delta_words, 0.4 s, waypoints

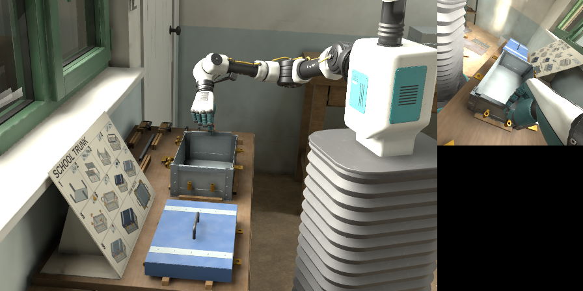R 0 624 1645, 16 98 -8, -15 -6 -99, 0, tips 15 38 124, 17 55 125, 7 45 63, -10 39 58, -21 39 53. Base. Camera 765, 2 38 92, 100 -4 0

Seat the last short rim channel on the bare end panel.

R left 1 down 5 tipaway 0 open 1t503518493i502483493m500499501r500501499l501500500 B500500500
